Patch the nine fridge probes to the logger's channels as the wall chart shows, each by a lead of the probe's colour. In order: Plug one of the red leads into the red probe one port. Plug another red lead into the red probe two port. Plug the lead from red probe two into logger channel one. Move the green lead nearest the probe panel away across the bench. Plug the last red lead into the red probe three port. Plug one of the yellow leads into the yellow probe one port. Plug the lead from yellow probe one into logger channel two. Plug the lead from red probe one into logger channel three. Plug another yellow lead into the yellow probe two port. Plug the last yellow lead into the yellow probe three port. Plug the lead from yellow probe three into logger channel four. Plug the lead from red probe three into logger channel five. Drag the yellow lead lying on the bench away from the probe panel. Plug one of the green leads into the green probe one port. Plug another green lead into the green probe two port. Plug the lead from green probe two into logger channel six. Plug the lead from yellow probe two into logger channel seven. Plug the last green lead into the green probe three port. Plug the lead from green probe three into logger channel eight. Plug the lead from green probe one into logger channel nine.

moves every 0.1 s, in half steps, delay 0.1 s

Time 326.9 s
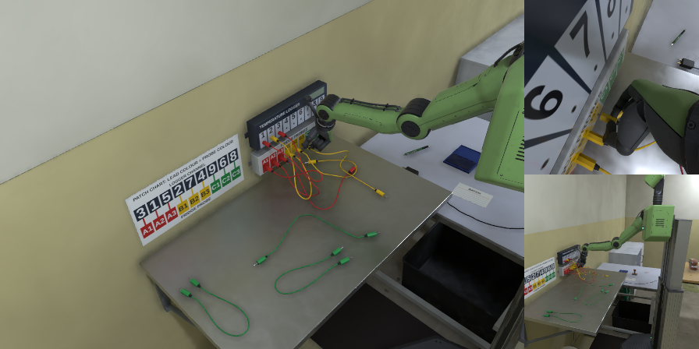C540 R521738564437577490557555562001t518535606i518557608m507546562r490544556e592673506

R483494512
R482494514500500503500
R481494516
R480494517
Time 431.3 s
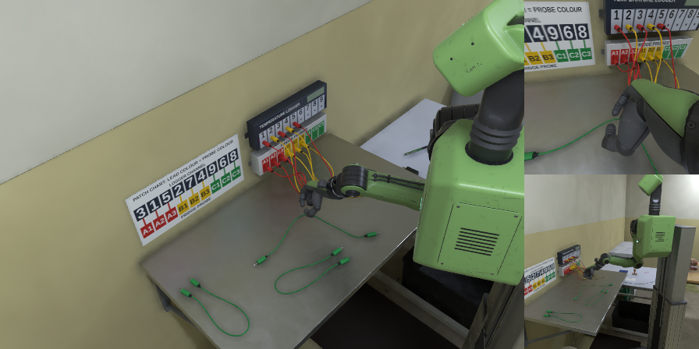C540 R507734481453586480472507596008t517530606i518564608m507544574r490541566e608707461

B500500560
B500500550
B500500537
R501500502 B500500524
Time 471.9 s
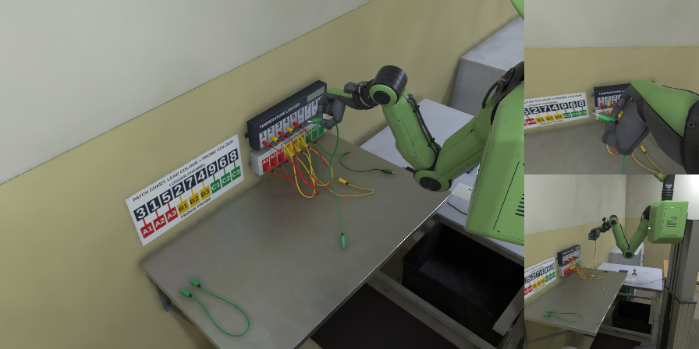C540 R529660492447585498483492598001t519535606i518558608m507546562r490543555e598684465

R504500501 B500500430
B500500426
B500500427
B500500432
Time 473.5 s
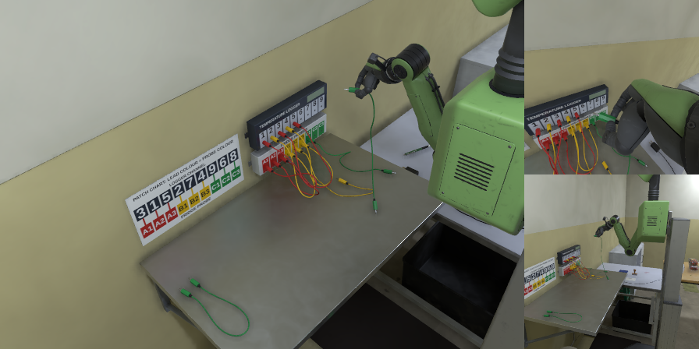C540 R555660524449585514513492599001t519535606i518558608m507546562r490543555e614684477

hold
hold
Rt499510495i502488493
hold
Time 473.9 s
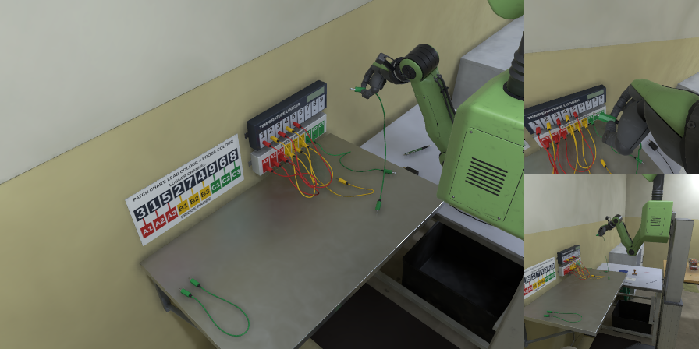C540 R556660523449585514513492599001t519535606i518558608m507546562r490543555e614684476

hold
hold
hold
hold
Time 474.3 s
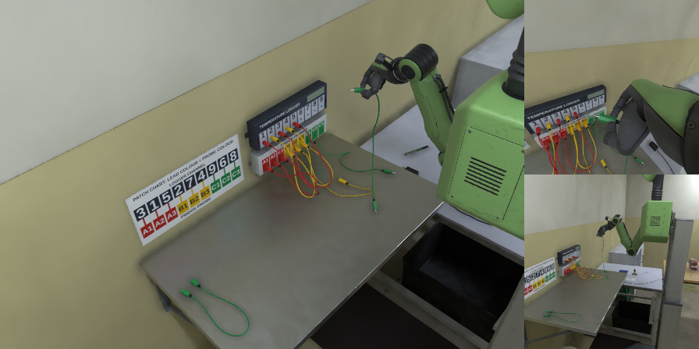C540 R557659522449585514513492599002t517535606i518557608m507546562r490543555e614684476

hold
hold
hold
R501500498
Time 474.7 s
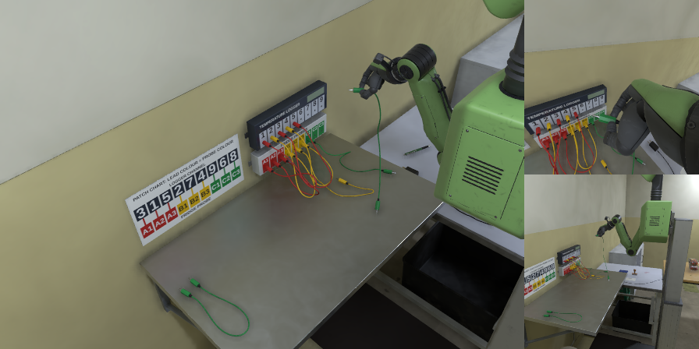C540 R557660523449585514513492599002t517535606i518557608m507546562r490543555e614684476

R500510500e500510500
R499522502e500522500
R500534500e499534502
R500542500e501542498
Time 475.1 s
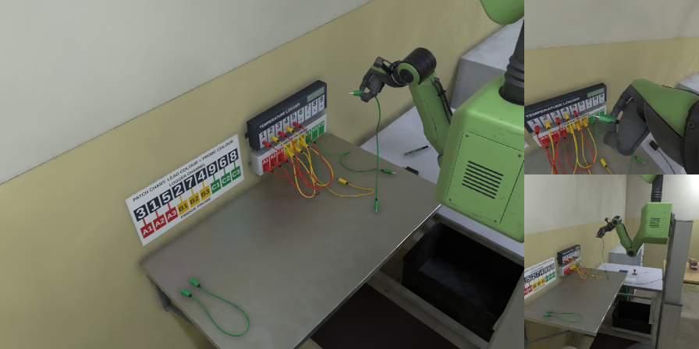C540 R557664523449585514513492599002t517535606i518557608m507546562r490543555e614688476

R501552498e507548494
R498554499e507548492
R498548499e503544497
R500542500e500542500
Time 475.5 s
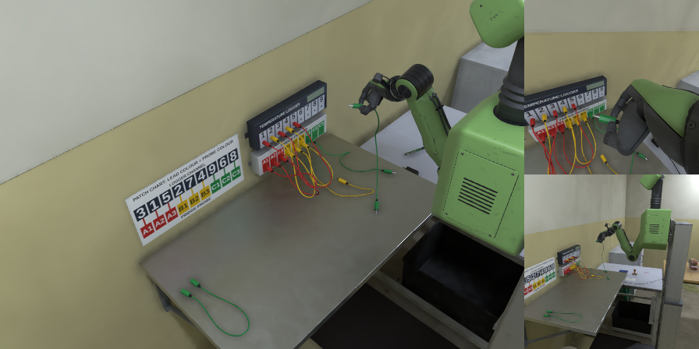C540 R557675523449585514513492599002t517535606i518557608m507546562r490543555e615698475

R500542500e500542500
R500540500e497542501
R501542498e497542501
R499542497e497544501
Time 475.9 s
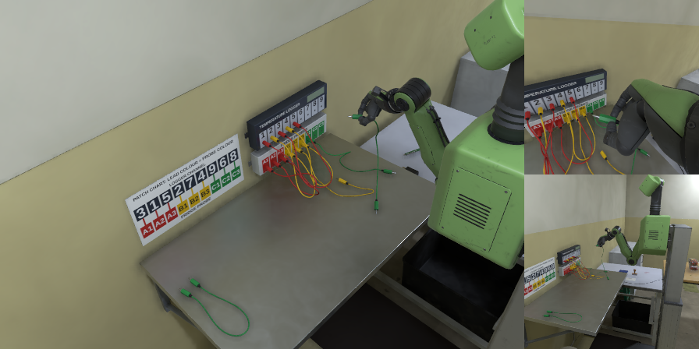C540 R557684523449585514513492599002t517535606i518557608m507546562r490543555e615707475

R498546499e500544500
R498544499e500544500
R500544500e500544500
R500542500e499542502
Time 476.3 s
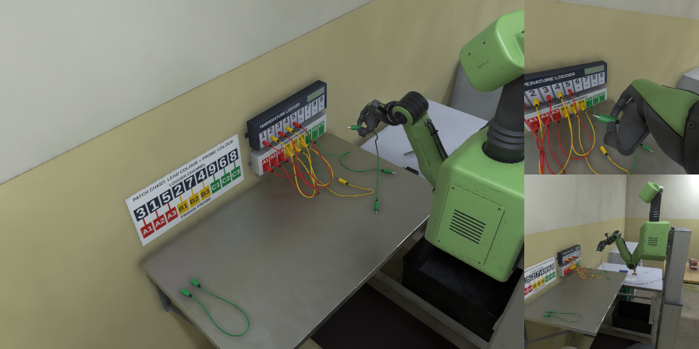C540 R557693523449585514513492599002t517535606i518557608m507546562r490543555e615717475

R500542500e499542502
R500542500e500542500
R500540500e497542501
R500532500e491538507
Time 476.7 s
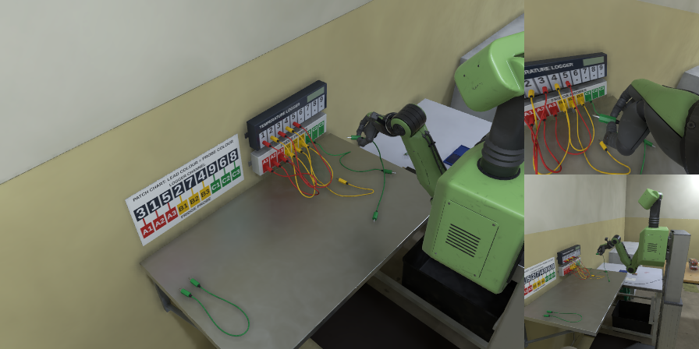C540 R557702523449585514513492599002t517535606i518557608m507546562r490543555e615726475

R498518499e490526509
R498506499
hold
hold
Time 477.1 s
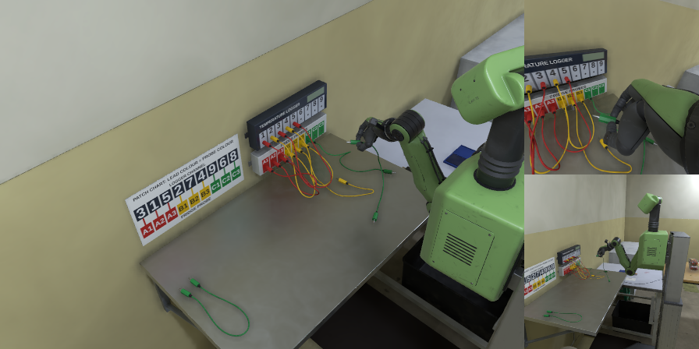C540 R556704523449585514513492599002t517535606i518557608m507546562r490543555e614729477

hold
hold
R495494522500506504500
R490484546500514511500
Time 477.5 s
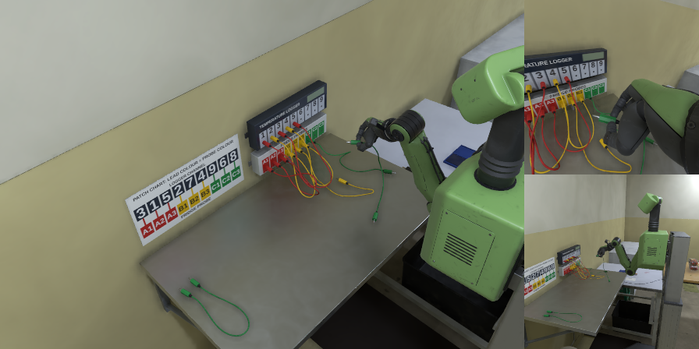C540 R556704524448584515515492599002t517535606i518557608m507546562r490543555e614728477

R485478574500520517500
R481480594496526520500
R481500606488532519500t502512494i503487492
R482528609476536516500t502515492i503485490
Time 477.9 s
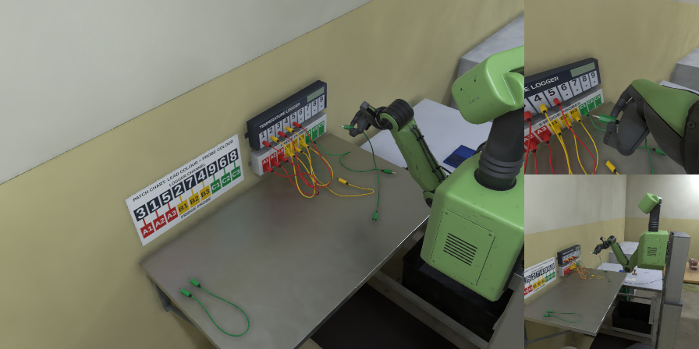C540 R552701543441578521533499594001t517535606i518557608m507546562r490543555e611723486

R482560598466536510500t503517490i504483488
R482584581461536506500t502519489i504482487
R483602564456536502500t503521487i505480485
R482610551455534499500t503523485i505478483
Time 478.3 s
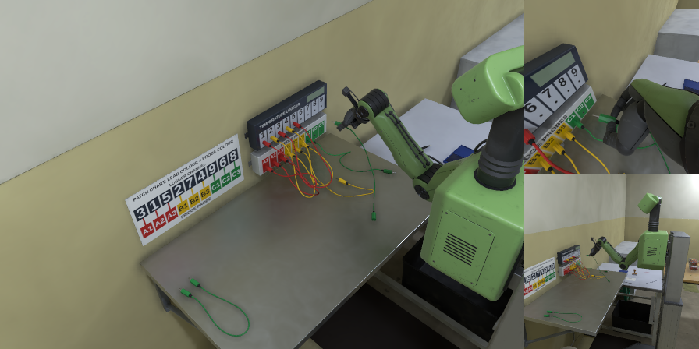C540 R548717560442580514555526579001t517535606i518557608m507546562r490543555e604717491

R476604542460528499500
R472592538468522498500
R470562537480514501500
R471534534490506503500
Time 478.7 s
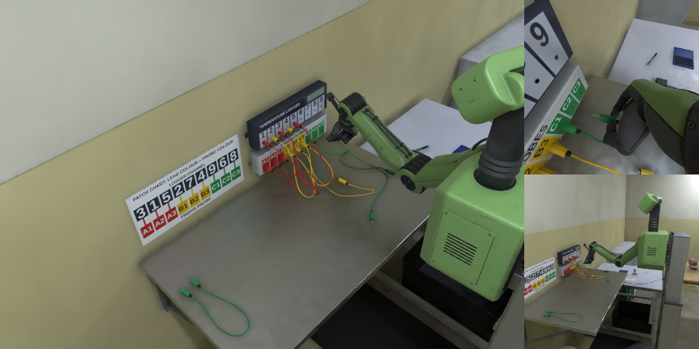C540 R542736568444583504567542561001t517535606i519557608m507546562r490543555e594710494

R473514528497500503500
R480506522
R488502513499500502500
Rt503521486i505479484
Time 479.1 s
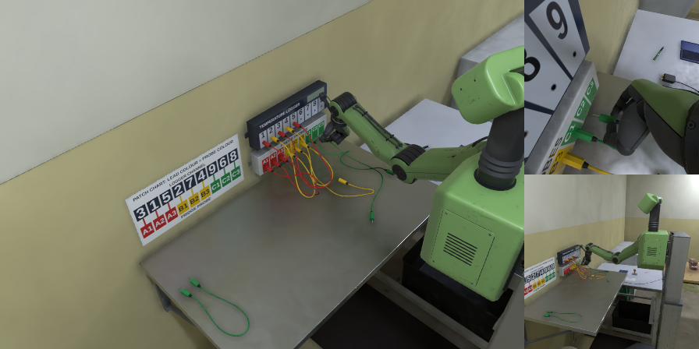C540 R537738573443582502566545560001t517535606i519557608m507546562r490543555e590704497

Rt502517490i504483488r500501499
Rt502513493i503486491m500500499
Rt501510495i502489493
hold
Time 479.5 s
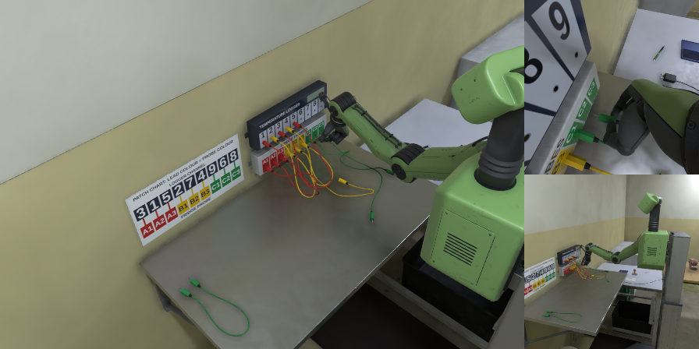C540 R537738573443582502566545560001t517535606i518557608m507546561r490544555e590704497

R498500504499502502500m500500501r500500501
R495498507498508504500
R492498510498508504500
R491498507
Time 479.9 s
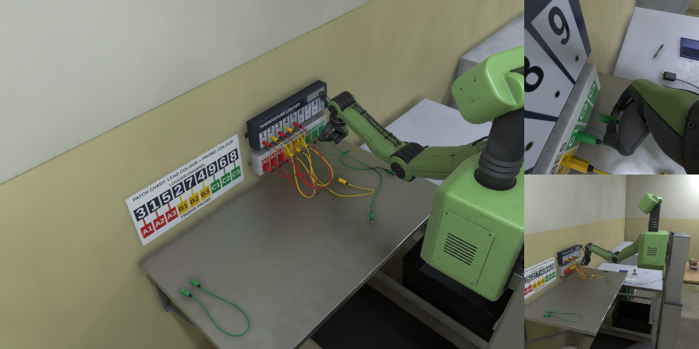C540 R536737574441581504568546557002t517535606i518557608m507546562r490544555e589703498

R493500506
R494500504500500500500
R496500505
hold
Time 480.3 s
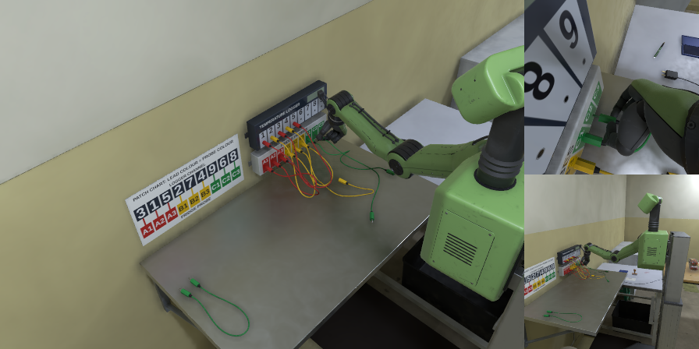C540 R535737575441581503568547557002t517535606i518557608m507546562r490544556e588701498

R497500503500500500500
hold
hold
Rt502514493i503487491r500499500
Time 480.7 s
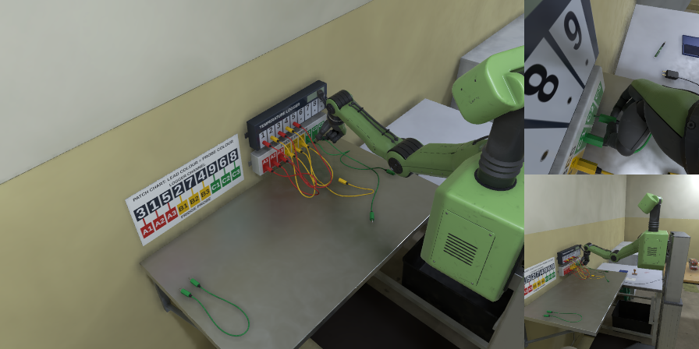C540 R535737576441581503567547557002t517535606i518557608m507546562r490544556e587700499

Rt503516492i504485490
R497498503t503519489i504482487
R491498507499500502500t504522487i505480486
R487498512t504524485i505478484
R487498512499500502500t504523485
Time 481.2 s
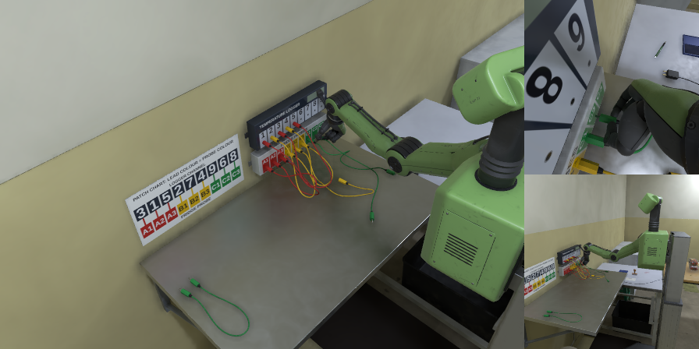C540 R534737577440580503567548556001t517535606i518557608m507546562r490543556e586698499

R487498512499500502500i505478483
R487498512499500502500
R486498514499500502500
R486498514
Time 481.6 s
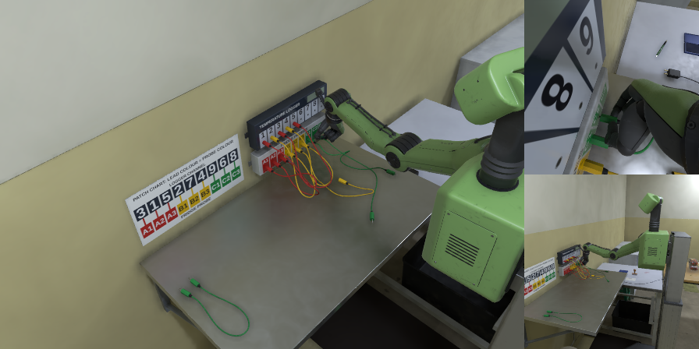C540 R533737578440580502567549555001t516536606i518558608m507546562r490543556e585695500

R487498510
hold
R490498509
hold
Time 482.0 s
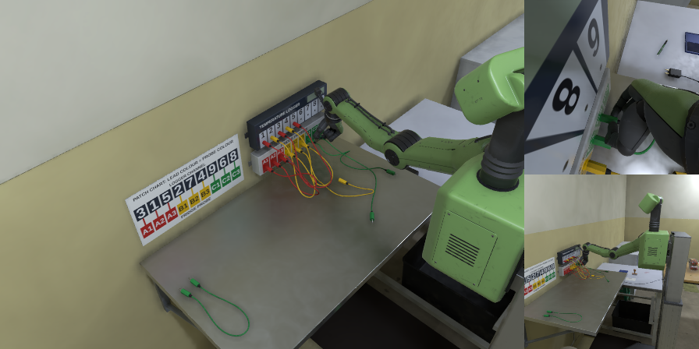C540 R532737578440580502567549555001t515536606i518558608m507546562r490543556e584695501

hold
R496500505
R502500501503500499500
R503502497
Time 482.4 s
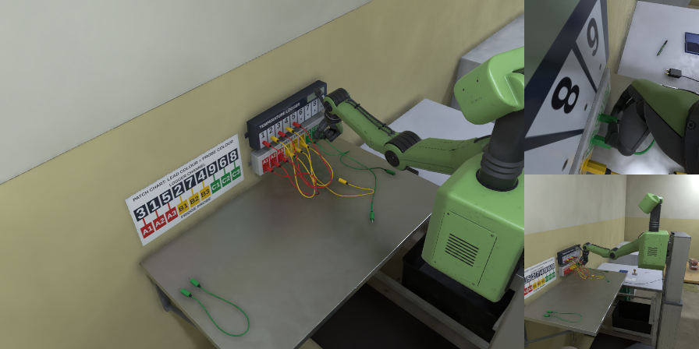C540 R533737578440580503567549556001t516536606i519557608m507546562r490543556e585696500

R503500497t504518489i504483489
R502500496t501507497i501493497
R503500499t499499500i500501500
Rt499498500i500502500
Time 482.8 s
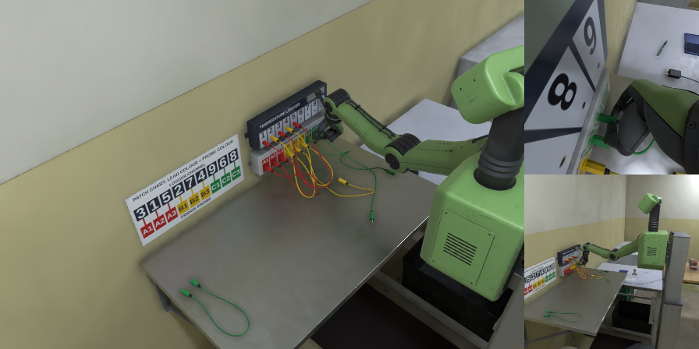C540 R533737578440580503567548556002t517534607i518558608m507546562r490543556e585697500

R501502498t499497499i500503499
Rt499496499i499504499
Rt500495500i499505500m500499505r500498504
R498500499t501497500m500499506r500499505
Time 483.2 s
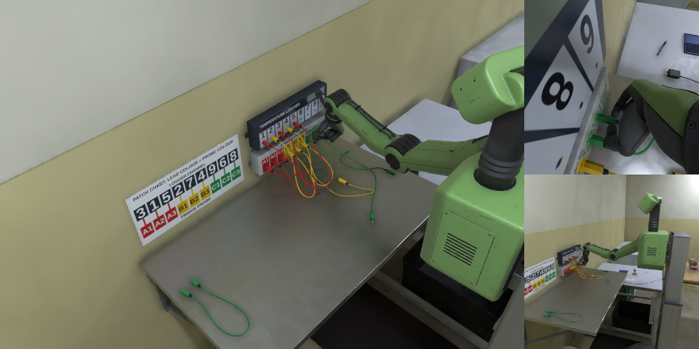C540 R533738577440580503568548556009t516530606i518563608m507545563r490542556e586697500

Rt502500500i500501500m500498508r500499505
Rt501501500m499499507r500499506
Rr500499505
Rm500500503r500499504
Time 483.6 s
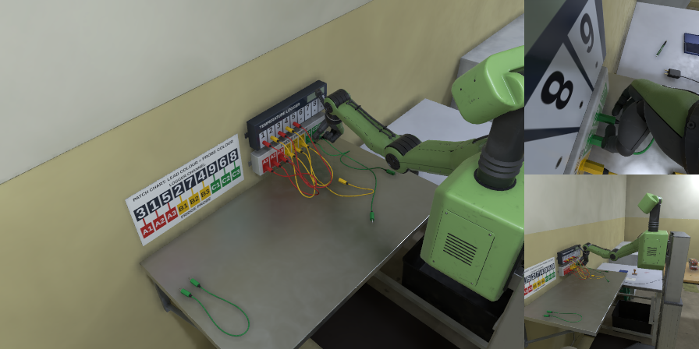C540 R533738577440580503567548556009t517529606i518564608m506543573r490541564e586697500

hold
R503496499m500500501
R512486498501500498500
R522478494502502496500
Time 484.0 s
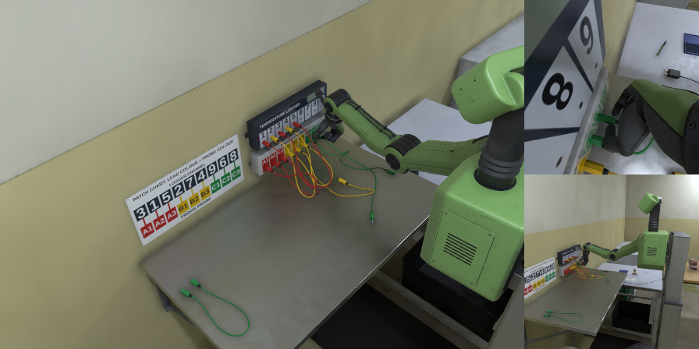C540 R534737577441580503568548556009t517529606i518564608m506543574r490540566e586698500

R531474487502502496500
R541476484504502495500
R561490488513502494500
R580506496525502497500
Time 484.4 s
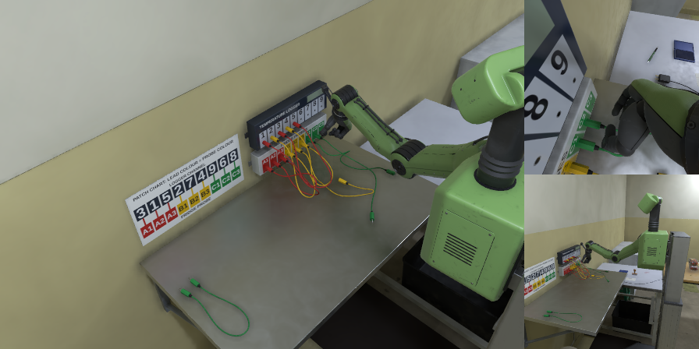C540 R543732575443582508570543557009t517529606i518564608m506543574r490540566e593705498

R591524511539500501500
R591530522550494503500
R579526517554486505500
R565512505554480505500
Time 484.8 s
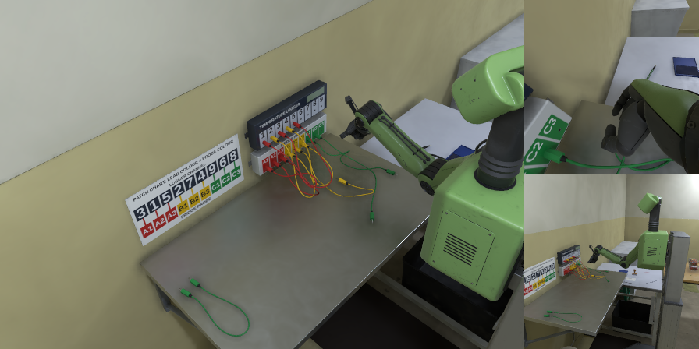C540 R561737579441574532567523571009t517529606i518564608m506543574r490540566e617719490

R549500485550474505500
R534494469547468506500
R518488449542462508500
R507486434537458509500
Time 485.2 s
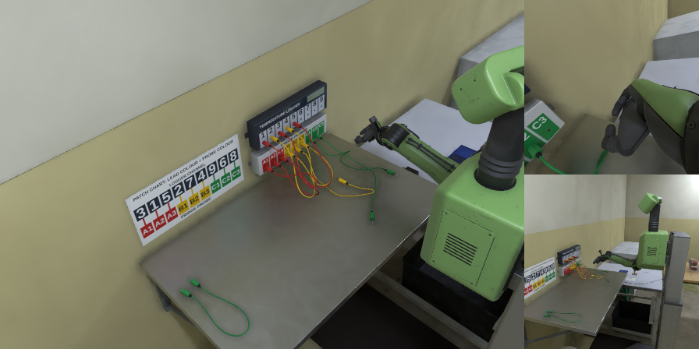C540 R569735573430559540548498588009t517529606i518564608m506543574r490540566e642723481

R497484417533454509500
R490484401527450509500
R487484389521450511500
R486486384514450512500
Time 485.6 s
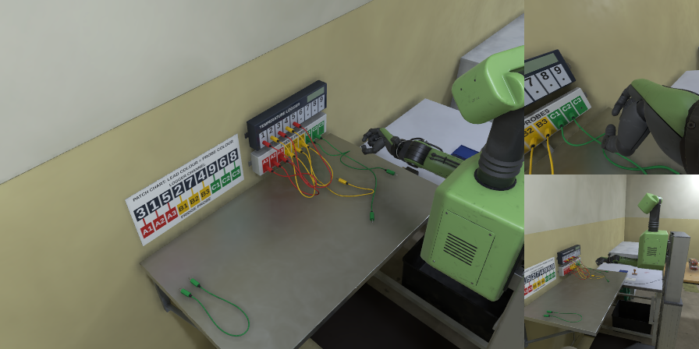C540 R567731553415547524516481597009t517529606i518564608m506543574r490540566e662718473

R487486383510452513500
R491486384506454511500
R493486389504456510500
R498488398500462511500
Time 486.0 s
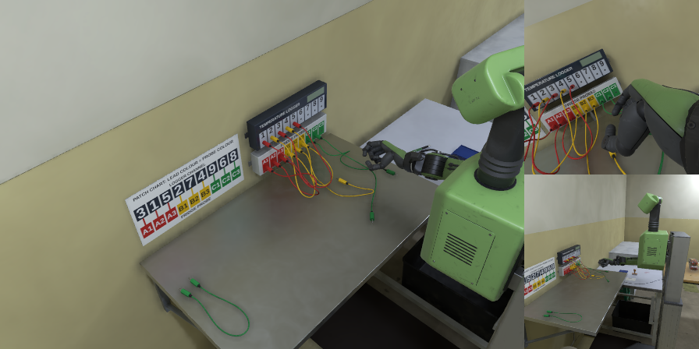C540 R564728527408539497486476596009t517529606i518564608m506543574r490540566e675710469

R500490420499470508500
R500492446498480506500
R502496475498488504500
R501498492
